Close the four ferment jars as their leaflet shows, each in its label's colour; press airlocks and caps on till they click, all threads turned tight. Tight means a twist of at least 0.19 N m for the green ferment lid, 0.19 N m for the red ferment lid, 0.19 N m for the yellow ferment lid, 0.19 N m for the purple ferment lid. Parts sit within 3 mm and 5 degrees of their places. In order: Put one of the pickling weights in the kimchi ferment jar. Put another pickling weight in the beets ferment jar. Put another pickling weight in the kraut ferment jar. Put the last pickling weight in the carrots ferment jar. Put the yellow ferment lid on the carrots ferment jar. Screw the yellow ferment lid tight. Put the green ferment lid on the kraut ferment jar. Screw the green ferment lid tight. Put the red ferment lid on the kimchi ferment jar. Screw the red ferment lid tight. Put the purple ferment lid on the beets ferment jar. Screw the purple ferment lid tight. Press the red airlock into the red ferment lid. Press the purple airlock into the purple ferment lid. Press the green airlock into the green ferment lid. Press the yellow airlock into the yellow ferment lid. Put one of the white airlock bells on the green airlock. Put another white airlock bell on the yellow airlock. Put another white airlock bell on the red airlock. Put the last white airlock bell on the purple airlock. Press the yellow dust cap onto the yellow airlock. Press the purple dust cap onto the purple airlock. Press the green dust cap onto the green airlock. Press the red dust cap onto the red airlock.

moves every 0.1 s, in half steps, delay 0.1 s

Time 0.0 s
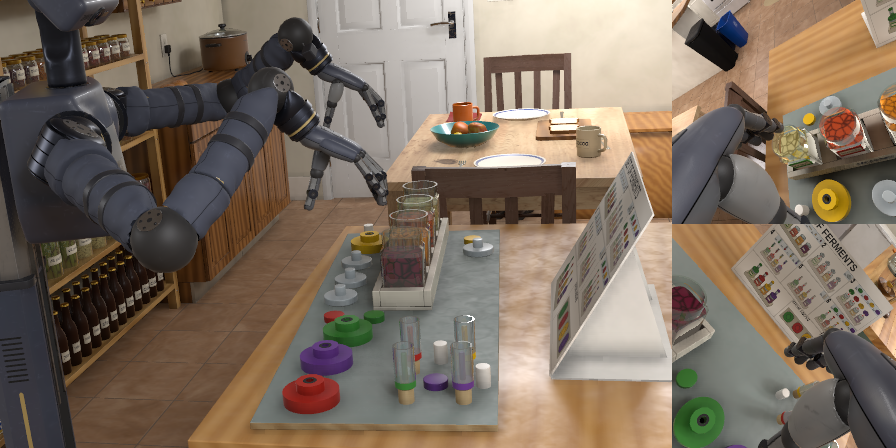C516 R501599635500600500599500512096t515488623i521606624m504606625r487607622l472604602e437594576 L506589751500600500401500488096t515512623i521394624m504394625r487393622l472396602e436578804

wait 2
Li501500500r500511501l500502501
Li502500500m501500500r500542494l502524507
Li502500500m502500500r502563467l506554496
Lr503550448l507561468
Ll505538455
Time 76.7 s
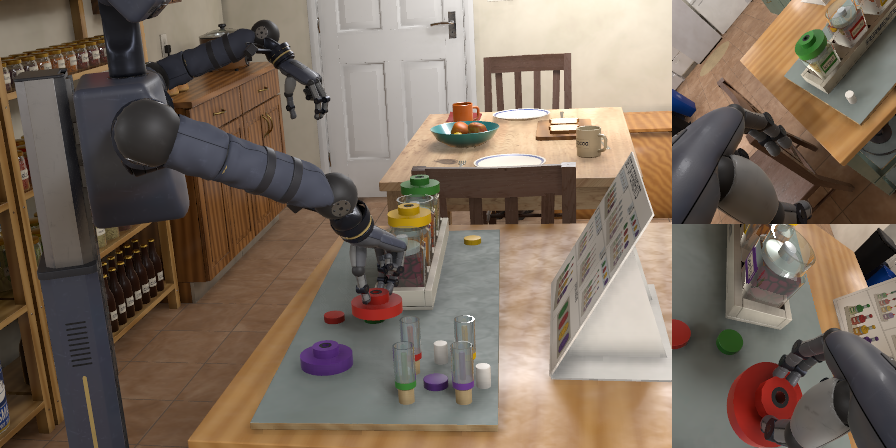C516 R513640636500600500561500579036t515520624i524571625m506572625r490542556l478542551e439556581 L474595837501600500410501544056t516489624i523418626m506418625r490460566l479461559e377569850

hold
R500500497 L502500499
hold
hold
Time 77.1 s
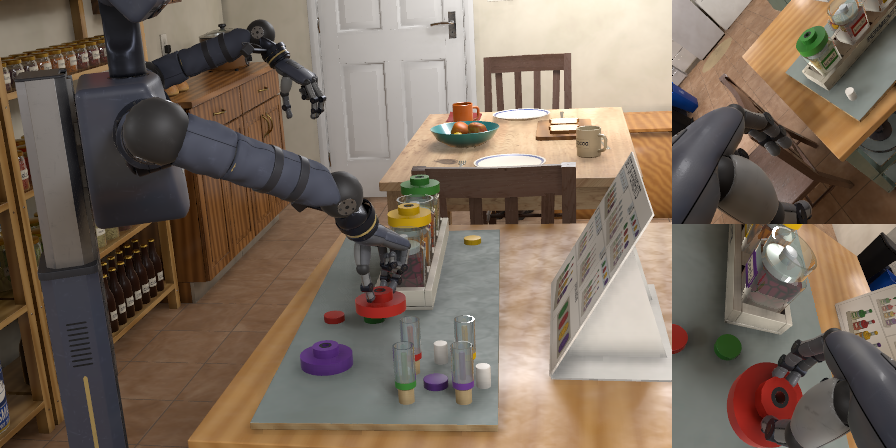C516 R513640635500600500561500579036t515520624i524571625m507572625r490543556l478542551e439555581 L474595837501600500410501544056t516489624i523418626m506418625r490460566l479461559e378569850

hold
hold
R500486500
R500466500
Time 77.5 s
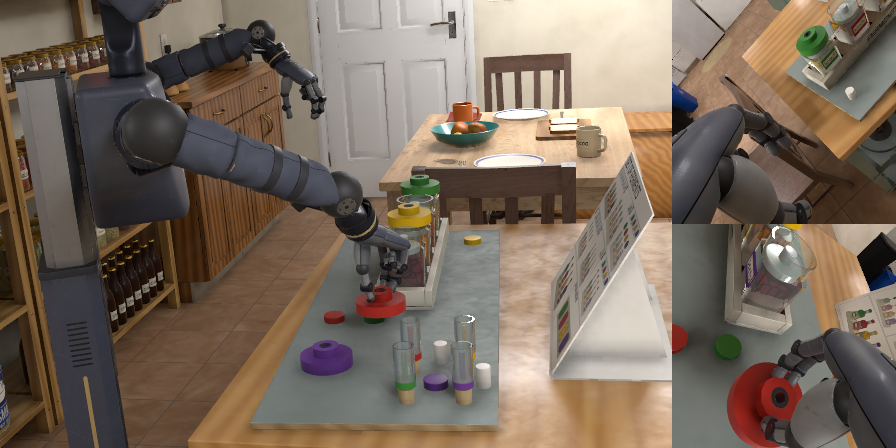C516 R513640636500600500561500579036t515520624i524571625m507572625r490543556l478542551e438555581 L475595837501600500410501544056t516489624i523418626m506418625r490460566l479461559e378569850

R500436500
R498414501
R500406500
R500412500e478464507
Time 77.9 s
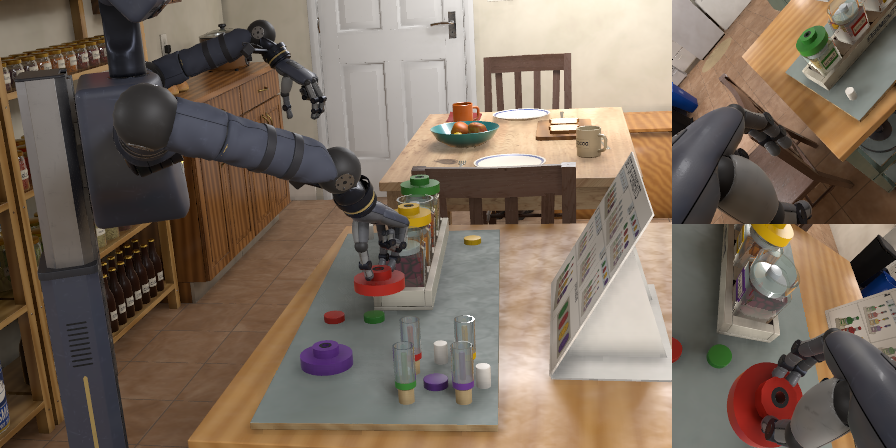C516 R513625636500600500561500579036t514520624i524571625m507572625r490543556l478542551e434547582 L475595837501600500410501544056t516489624i523418626m506418625r490460566l479461559e378569850

R500436500e485472507
R500462500
R500482500t502517496
hold
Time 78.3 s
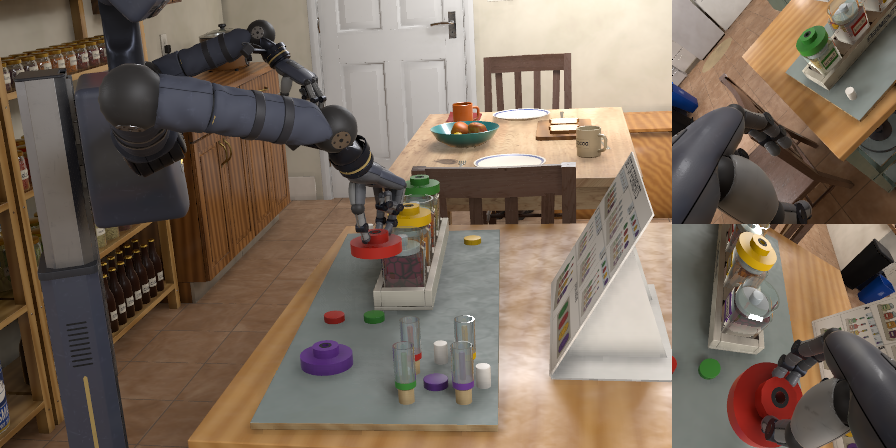C516 R513613636500600500561500579036t515520624i524571625m507572625r490543556l478542551e431543583 L475595837501600500410501544056t516489624i523418626m506418625r490460566l479461559e378569850

hold
hold
Re499512496
Re496534488
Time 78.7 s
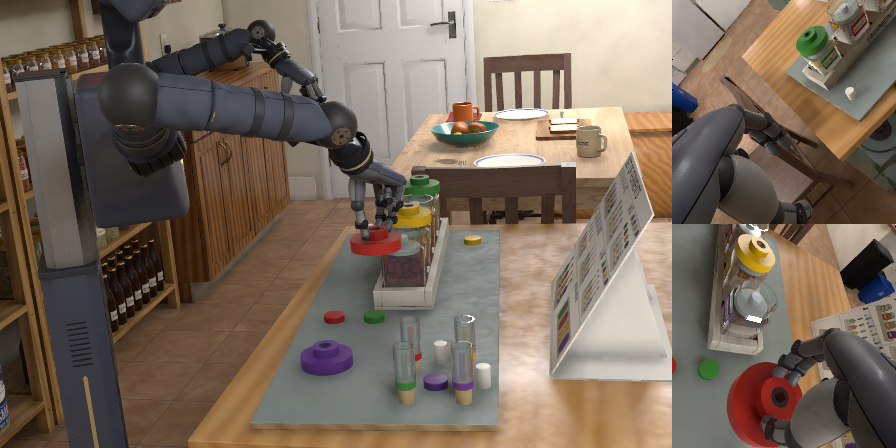C516 R513613636500600500561500579036t515520624i524571625m507572625r490543556l478542551e431544583 L475595837501600500410501544056t516489624i523418626m506418625r490460566l479461559e378569850

Re495546484
Re496548485
Re497548487
R500500500e500544490
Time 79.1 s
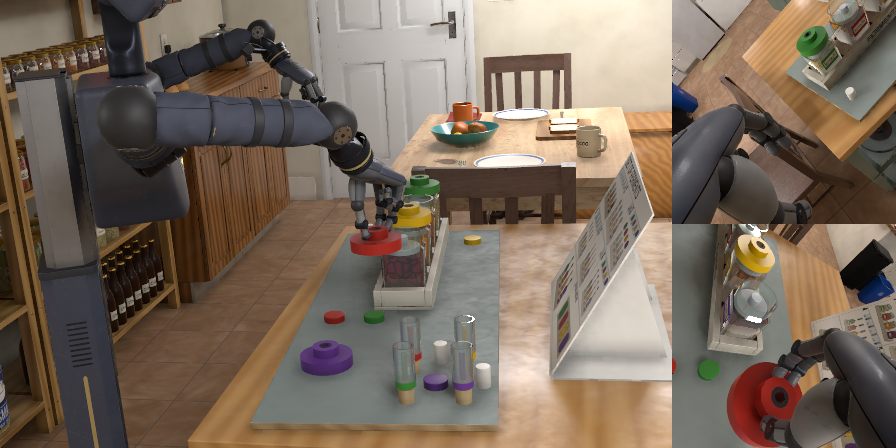C516 R513613636500600500561500579036t515520624i524571625m507572625r490543556l478542551e430554579 L474595837501600500410501544056t516489624i523418626m506418625r490460566l479461559e378569850

Re498538491
Re501532494
Re502530496
Re502530496
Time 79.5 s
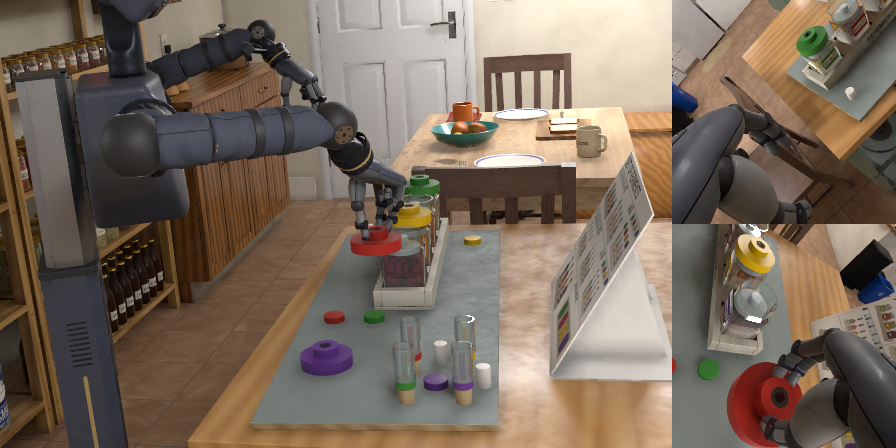C516 R513613635500600500561500579036t515521624i524571625m507572625r490543556l478542551e430562578 L475595837501600500410501544056t516489624i523418626m506418625r490460566l479461559e378569850

Re503526498
Re500522497
Re500522497
Re500520497
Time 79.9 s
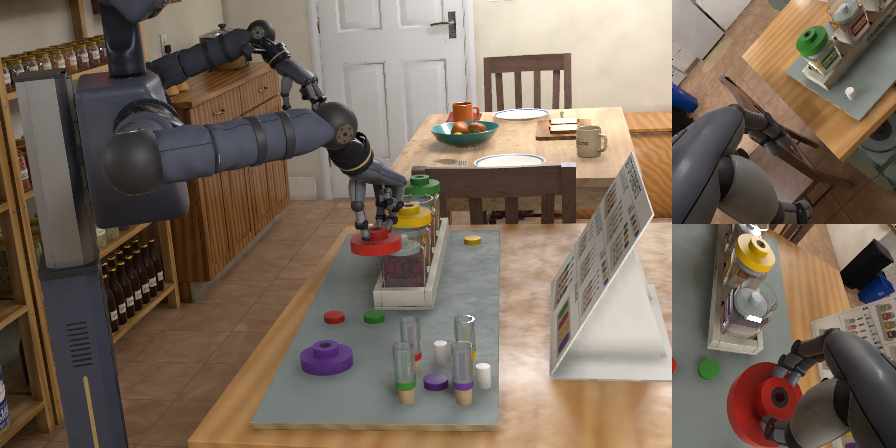C516 R513613636500600500561500579036t515521624i524571625m507572625r490543556l478542551e430567578 L475595837501600500410501544056t516489624i523418626m506418625r490460566l479461559e378569850

Re500518497
Re503518498
hold
R500500500e502516499 Le501500502
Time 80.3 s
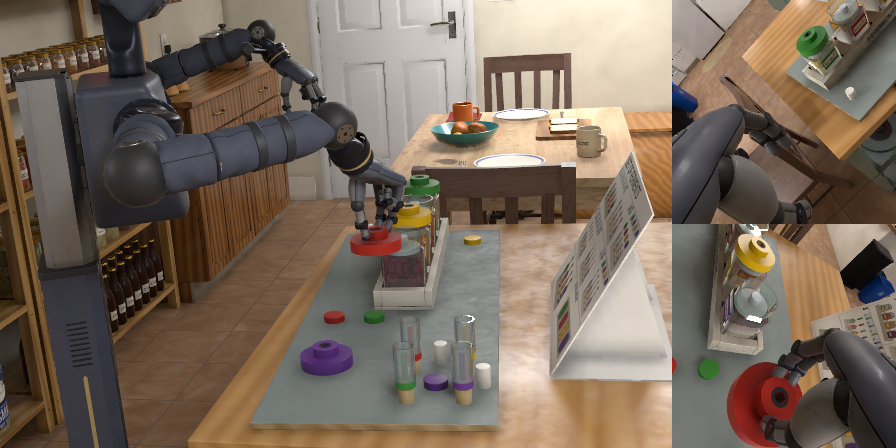C516 R513612636500600500561500579036t515521624i524571625m507572625r490543556l478542551e431570577 L475595837501600500410501544056t516489624i523418626m506418625r490460566l479461559e378569850

Re504518499
Re503520500 Le500500500
hold
Re503516500 Le500496500
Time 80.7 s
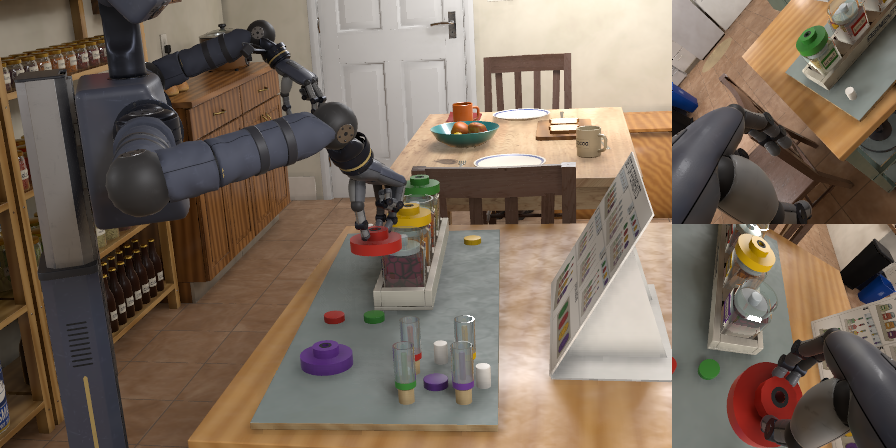C516 R513613636500600500561500579036t515520624i524571625m507572625r490543556l478542551e431574578 L475595837501600500410501544056t516489624i523418626m506418625r490460566l479461559e378569850

hold
Re503518500 Le500498500
Rt501516497i499492498e502522503
hold
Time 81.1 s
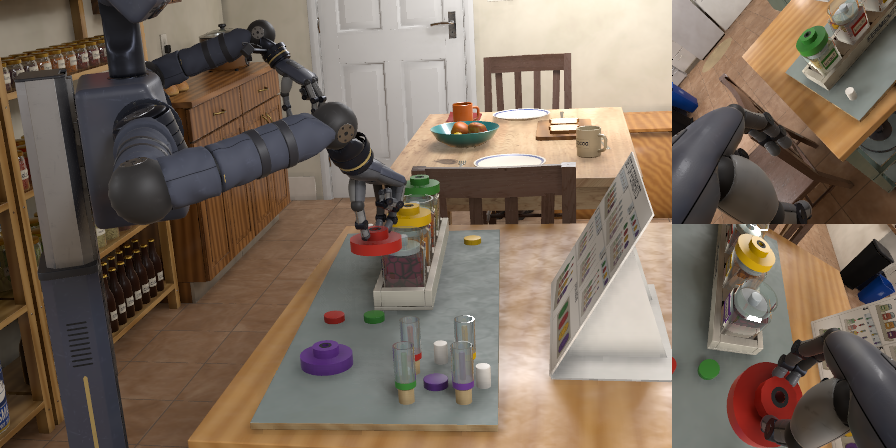C516 R513613635500600500561500579036t515520624i524571625m507572625r490543556l478542551e432578578 L475595837501600500410501544056t516489624i523418626m506418625r490460566l479461559e378568850

Re505516503
Re505524503
Re505522503
hold
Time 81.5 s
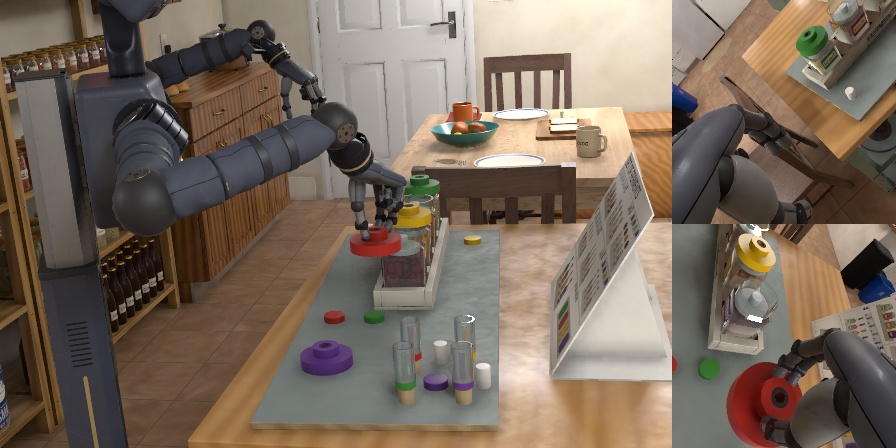C516 R513613635500600500561500579036t515520624i524571625m507572625r490543556l478542551e433582578 L475595837501600500410501544056t516489624i523418626m506418625r490460566l479461559e378568850

hold
hold
R502500516
R507498535500496500500
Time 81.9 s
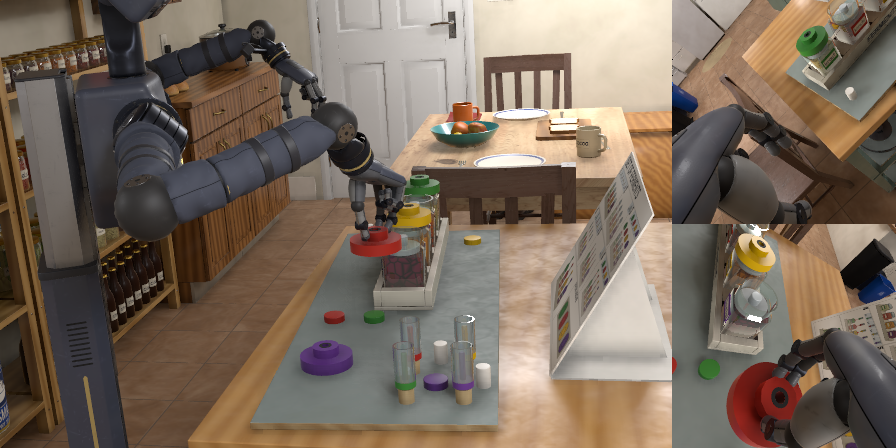C516 R513613636500600500561500579036t515520624i524571625m507572625r490543556l478542551e433582578 L474595837501600500410501544056t516489624i523418626m506418625r490460566l479461559e378568850

R514498563500486500500
R522498589500474500500
R527496611500460500500
R529494623500448500500
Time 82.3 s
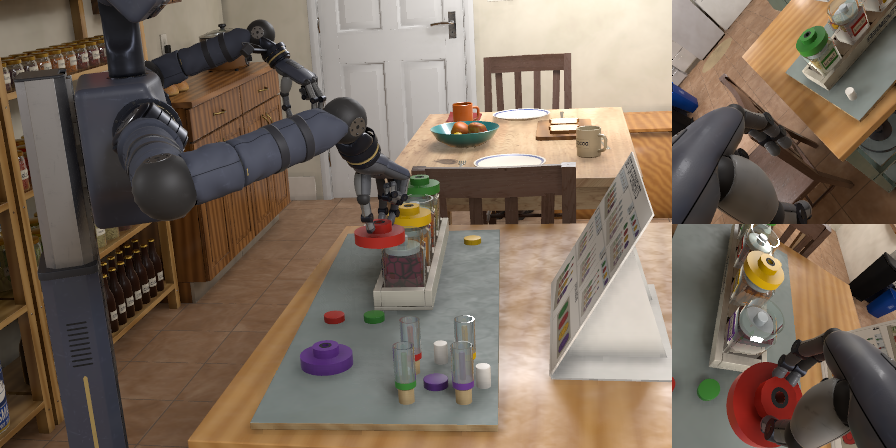C516 R516612651500600500549501587036t515520624i524571625m507572625r490543556l478542551e448568582 L474595837501600500410501544056t516489624i523418626m506418625r490460566l479461559e378568850

R528496626502444499500
R530496624502442499500
R530494624502442499500
R529494627503442500500
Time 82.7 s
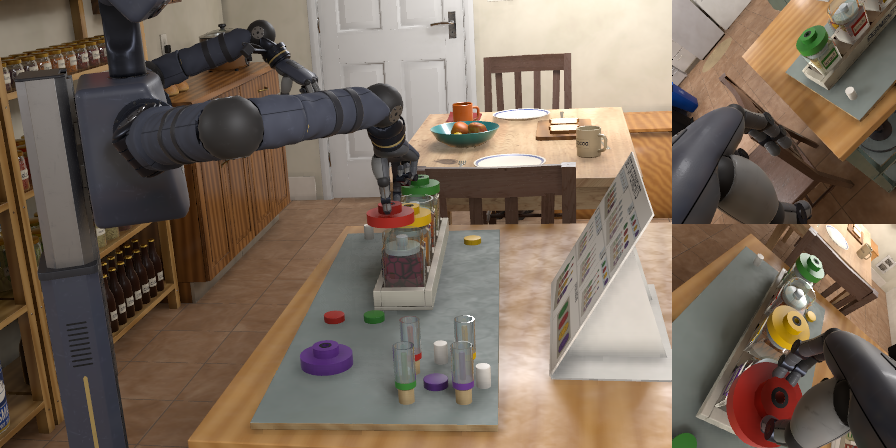C516 R522611678500600499509501600036t515520624i525571625m507572625r490543556l478542551e473555599 L475595837501600500410501544056t516489624i523418626m506418625r490460566l479461559e378568850

R529496627503442500500e600488617
R528496626502442499500e590492630
R528496626502442499500e579502642
R529496623502442499500
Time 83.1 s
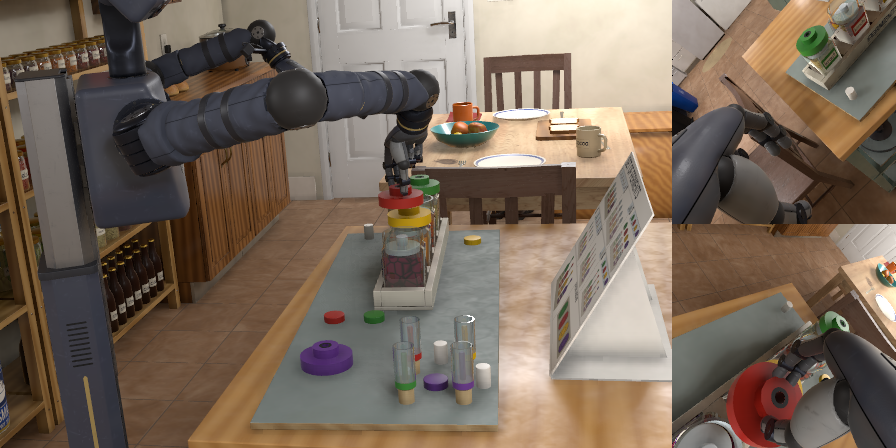C516 R528610705500600500466500594036t515520624i525571625m507572625r490543556l478542551e492554628 L475595837501600500410501544056t516489624i523418626m506418625r490460566l479461559e378568850

R528500618500446497500
R527506614500450497500
R522516602500462500500e518546654
R520526586500476500500e504554637
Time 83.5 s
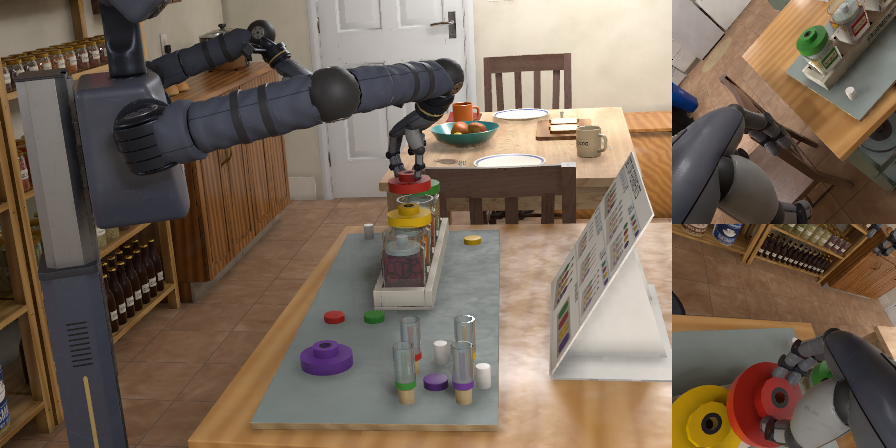C516 R534611731500600500432500573036t515520624i525571625m507572625r490543556l478542551e500561662 L475595837501600500410501544056t516489624i523418626m506418625r490460566l479461559e378568850

R514532556499488498500t502517497
R506530523500496497500
R505518503
R503506498
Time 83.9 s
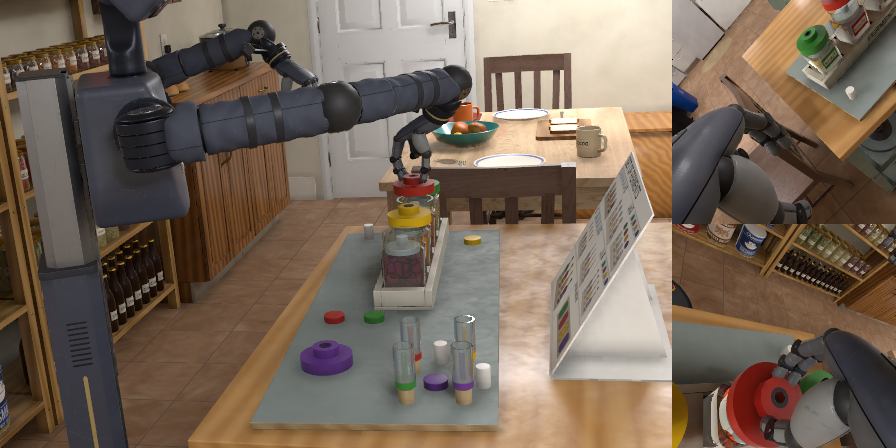C516 R536618742500600500426500567036t516520625i525571625m507572625r490543556l478542551e499568675 L475595837501600500410501544056t516489624i523418626m506418625r490460566l479461559e378568850

hold
hold
R498508501
R498518501t502526493i498488497m499487496r500500501
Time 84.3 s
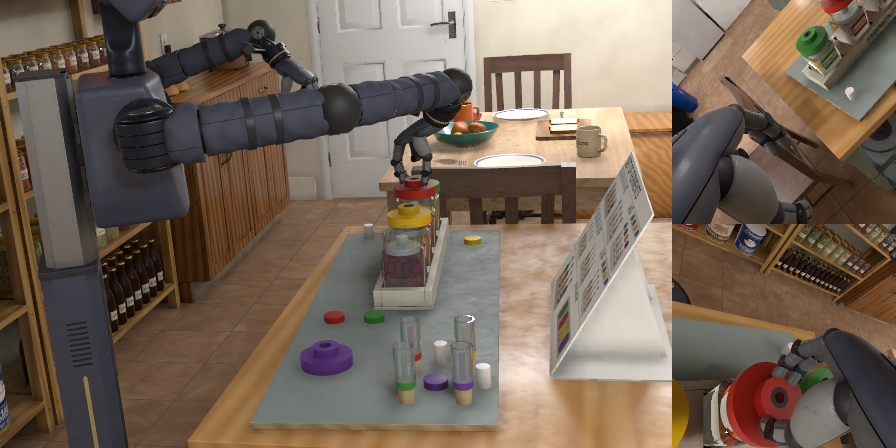C516 R536618742500600500426500568036t516520625i525571625m507572625r490543556l478542551e499568675 L475595837501600500410501544056t516489624i523418626m506418625r490460566l479461559e378568850

R500522500498500501500t503534489i497484496m499483494
R500520500
R500514500t503535488i498483495m499482494r500500499
R500506500500506500500i498482495
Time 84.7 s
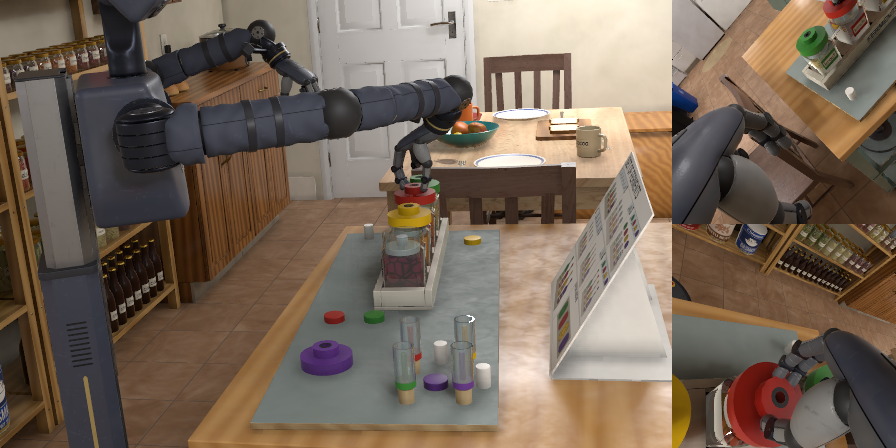C516 R536622742500600499426500568035t516521624i524571625m506571625r490543557l478542551e499570676 L475595837501600500410501544056t516489624i523418626m506418625r490460566l479461559e378568850

R500504500500530500500
R501504502500556500500e507486415
R502504499500578500500
R502504499502592499500e499462402
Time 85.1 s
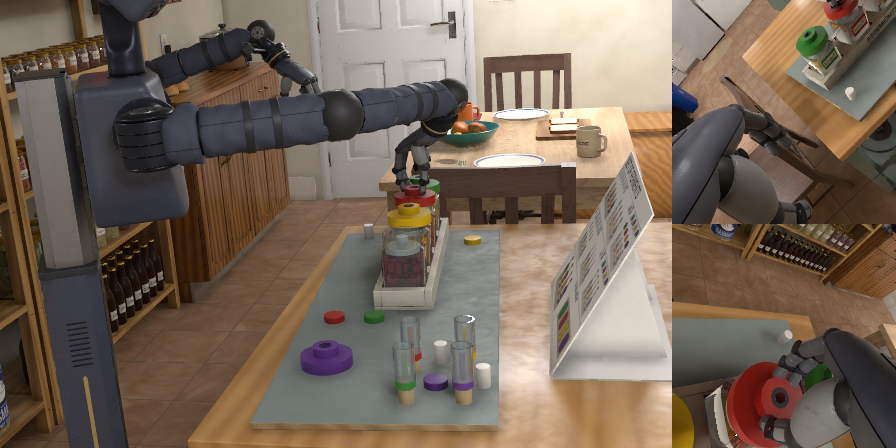C516 R536623742500600499448501586035t516521625i524570625m505571625r490543556l478542551e501568661 L474595837501600500410501544056t516489624i523418626m506418625r490460566l479461559e378568850

R502504499502594499500
R502504499501592502500e486432450
R501504502501584502500
R501504502500574500500
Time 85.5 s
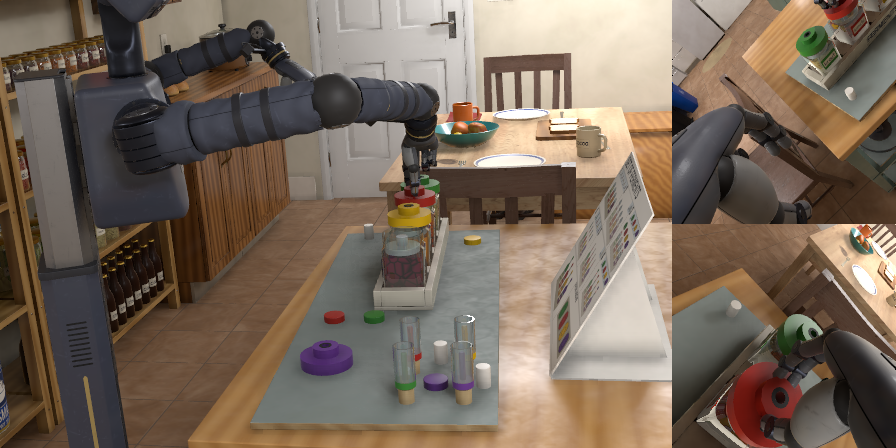C516 R536623742499600500514501599035t516521625i524571625m505571625r490543556l478542551e498554650 L474595837501600500410501544056t516489624i523418626m506418625r490460566l479461559e378568850

R500504500500566500500t501535488e471400538
R500504500502544499500
hold
R502502499
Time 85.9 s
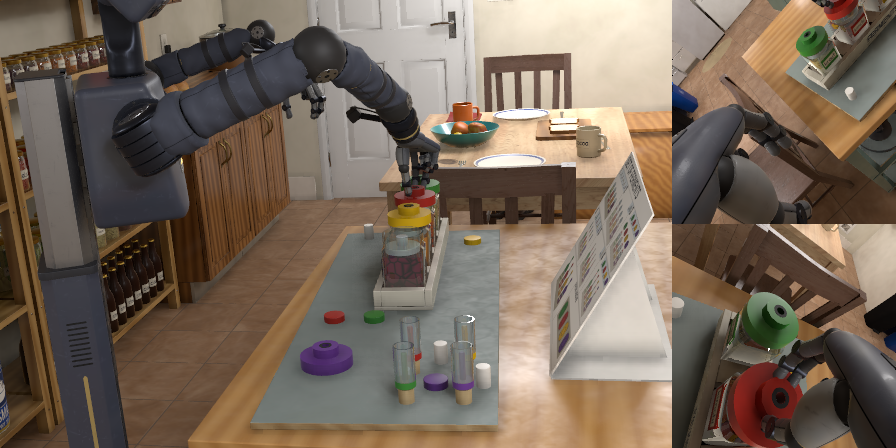C516 R536623742500600501550499586035t514521624i523570625m505571625r490543556l478542551e494539655 L474595837501600500410501544056t516489624i523418626m506418625r490460566l479461559e378568850

hold
Rt503529492i499487497m501486495
R502502499498500501500t501511498i499495499m500494499
R502500499t500499500i500501500m499500500
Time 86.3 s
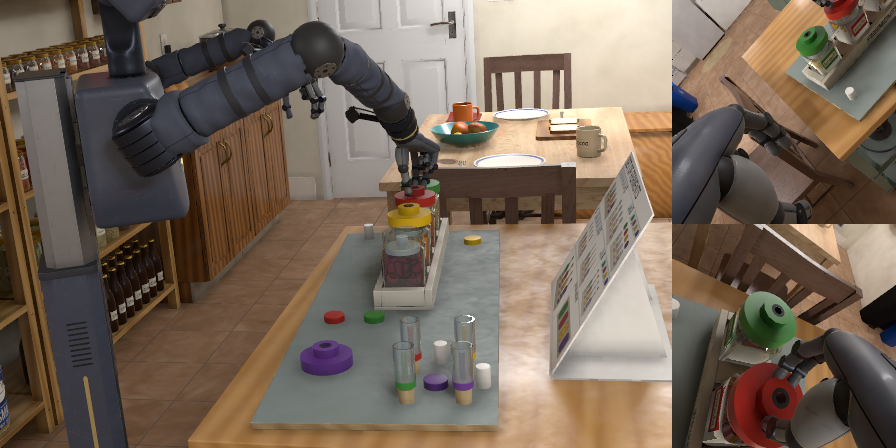C516 R536623742500600500551500586035t514521625i524570625m506571626r490543556l478542551e494539655 L474595837501600500410501544056t516489624i523418626m506418625r490460566l479461559e378568850

R500498500500496500500t500498500i500502500m499502500e504514486
R500496500500490500500t500497500i500503500m500503500e509526480
R500496500500470500500t500497500i500504500m500504500e520568461
R500496500499444498500t500492500i500509500m500508500r500498503l501498502
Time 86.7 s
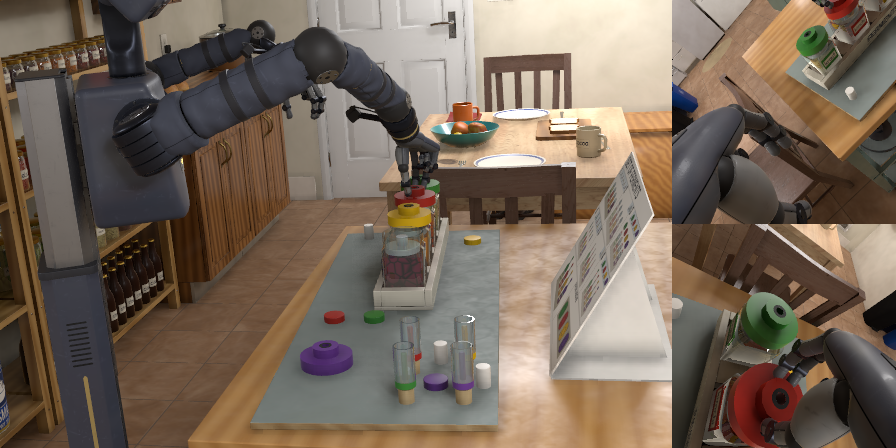C516 R536622742500600500545500589042t514517625i524573625m505574626r490543556l478542551e496547651 L475595837501600500410501544056t516489624i523418626m506418625r490460566l479461559e378568850

R502500496500426500500t500495499i500506500m501506499r500498506l500498505e524622476
R502500499500416500500t501497500i500504500r500499505l500498505e519614508
R503504498500410500500t501501500r500500503
R501500502500402500500r500500502
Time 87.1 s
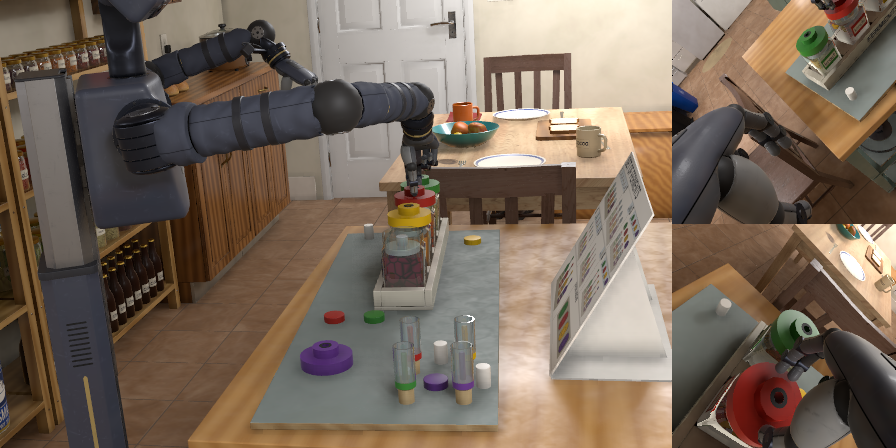C516 R536622741500600499491501600054t515511624i524580625m506581625r490541561l478539556e501569652 L475595837501600500410501544056t516489624i523418626m506418625r490460566l479461559e378568850

R498500501500404500500r500500502l501500502
R497500502500412500500r500500502
R498500501500424500500r500500502
R498498501500454500500r500500502l500500502
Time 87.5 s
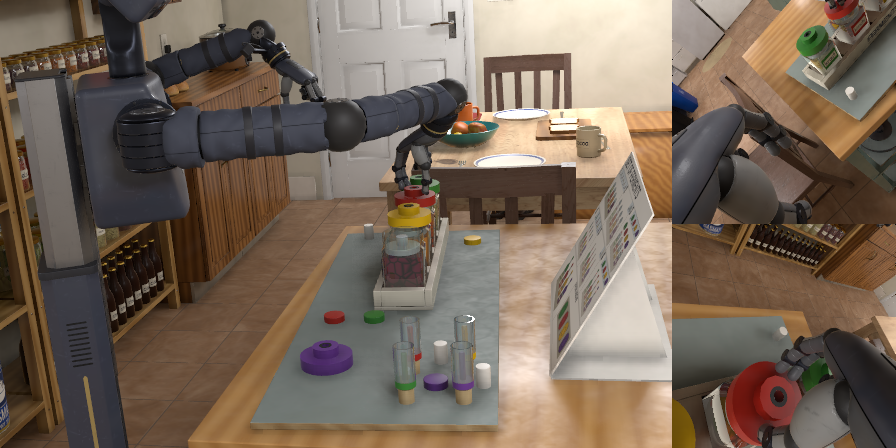C516 R536622742500600501430499572053t515513624i524581625m506581625r490541564l479539558e500574675 L475595837501600500410501544056t516489624i523418626m506418625r490460566l479461559e378568850

hold
Rr500500502
hold
hold
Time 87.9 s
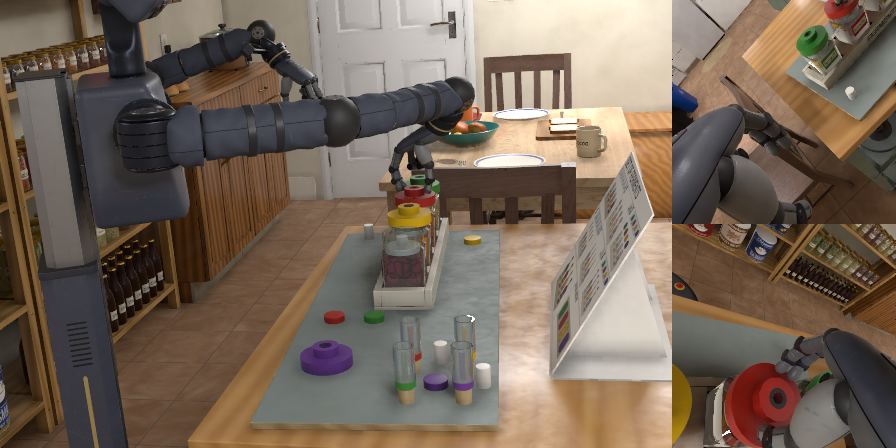C516 R536622741499600501422499562053t515513624i524581625m506581625r490541566l479539559e499574679 L475595837501600500410501544056t516489624i523418626m506418625r490460566l479461559e378568850

R500500500499500498500
R498500501
R500500500
hold
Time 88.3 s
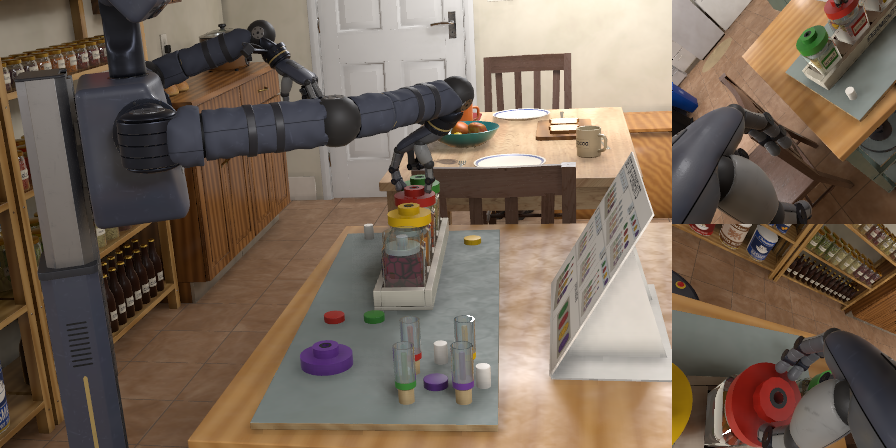C516 R536622742500600500422500562053t515513624i524581625m506581625r490541566l479539560e499574679 L475595837501600500410501544056t516489624i523418626m506418625r490460566l479461559e378568850

hold
hold
R500502500t500505500i500495500m500495500
R500504500t500512500i500488500m500489500
Rt500512500i500488500m500488500
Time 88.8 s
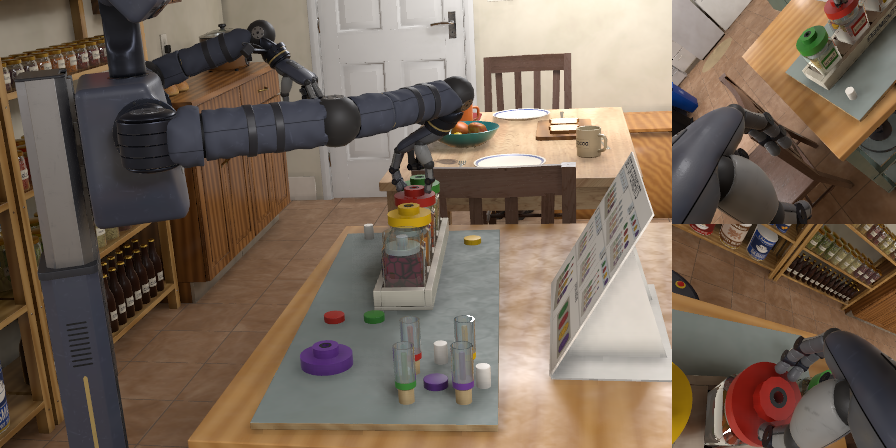C516 R536623742500600500422500562043t515517625i524575625m506576625r490541566l479539560e499574679 L474595837501600500410501544056t516489624i523418626m506418625r490460566l479461559e378568850

R500502500500504500500t500511500i500488500m500489500
R500502500500530500500t500506498i499497499m500499499r500500499e511492446
R502502499500560500500t502520495i498492497m500495497r500500497l500501498
R502502496500584500500t504533489i497487495m500490495l501500497
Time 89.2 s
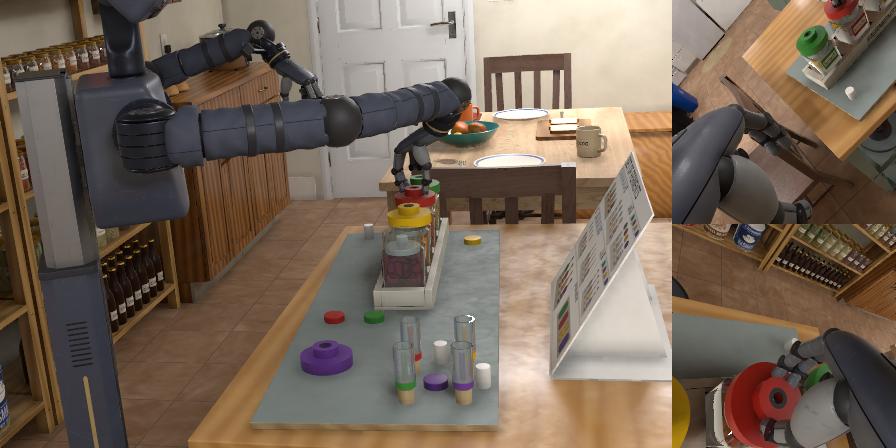C516 R536623742501600499437501578037t514520624i524572625m506571625r490541565l479539559e500573669 L474595837501600500410501544056t516489624i523418626m506418625r490460566l479461559e378569850

R500500497503596500500t504534488i498483495m500487495r500500497l501500497
R498498501503596500500t504531491i498482496r500500497l501501498e495464407
R498498501503590500500t504533489i498480495m499485495l500500498e492438438
R498498501503582500500t505533489r500500497l500500498
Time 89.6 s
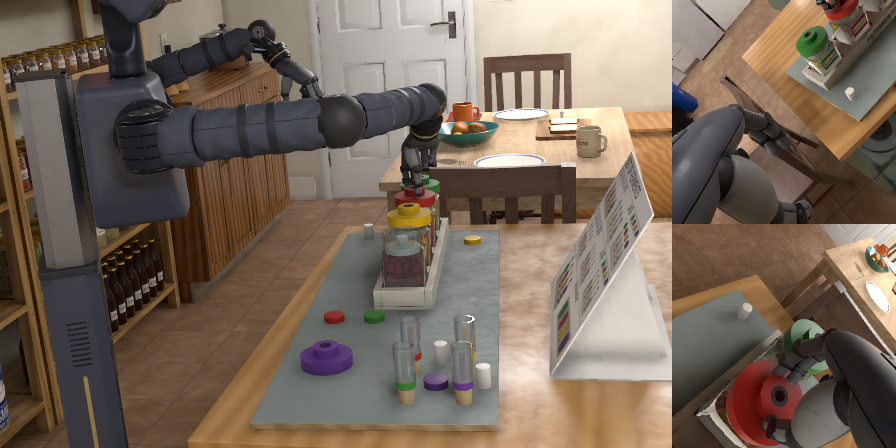C516 R536623741500600499501501600035t514521624i525572625m506571624r490541562l479540556e500565649 L475595837501600500410501544056t516489624i523418626m506418625r490460566l479461559e378568850

R498498501503572500500l500500498
R498498501500566500500t506531490i497483496m500487496r499500497l500501498e486424508
R500498503500552500500t507534488i496482495m500485495l500501498
R500498503500528500500r500501498l500501498
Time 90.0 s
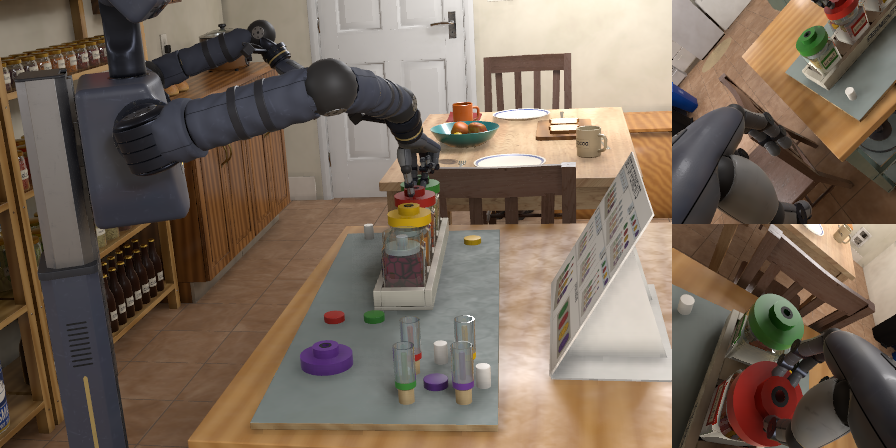C516 R536623741500600500547500588035t514521624i525572625m505571625r490540558l479540553e497551649 L475595837501600500410501544056t516489624i523418626m506418625r490460566l479461559e378568850

Rr500501498l500501498
hold
hold
Ri498481495r500502499
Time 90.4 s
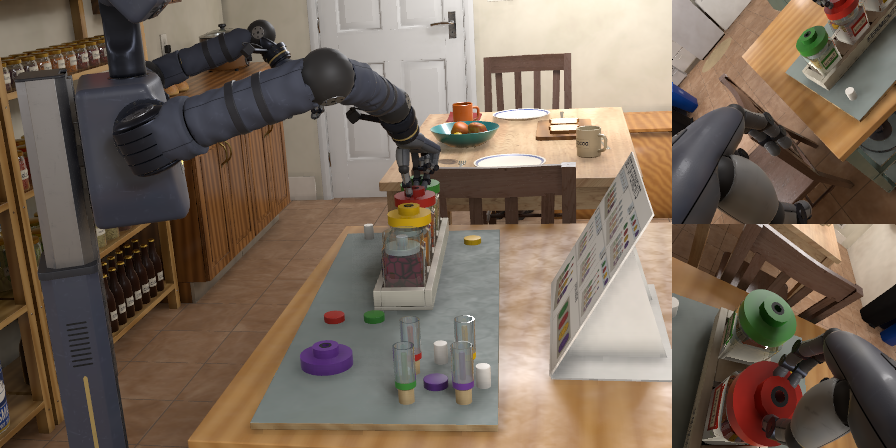C516 R536623741500600500551500586035t515521624i524572625m505571625r490541556l478541551e497550649 L475595837501600500410501544056t516489624i523418626m506418625r490460566l479461559e378568850

Rt503519496i499489498m500492498r500501500
R498496501t500502500i500499500m500499500r500499500
R498496501500498500500t500499500i500501500m500501500
R498494501500496500500t500498500i499503500m500502500
R498494501500482500500t500497500i499504500m500504500
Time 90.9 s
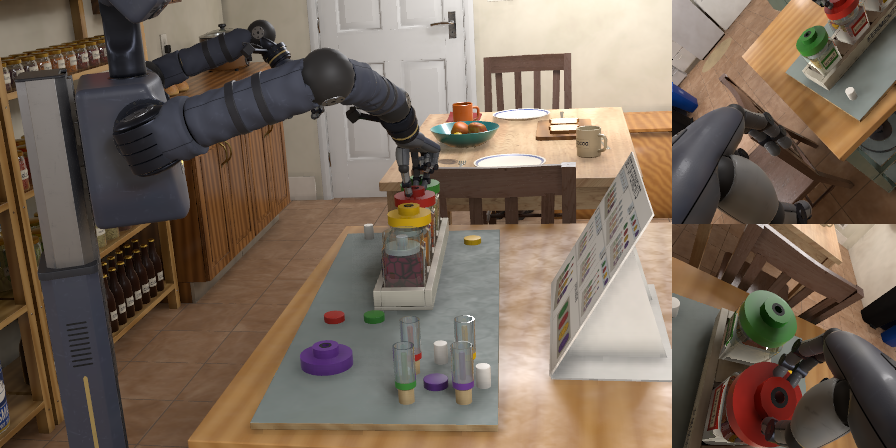C516 R536623742500600500549500587040t514518625i524574626m505573625r490541556l478541551e497550649 L475595837501600500410501544056t516489624i523418626m506418625r490460566l479461559e378568850

R500496500500456500500t501493500i500507500m500507500r500500502l500499501e512560483
R502502499500434500500t501492500m501508500r500499506l500499504e517594489
R503504498500420500500t501496500m501505500r500500504l500499503e516608510
R503502498500412500500r500500503l501499505
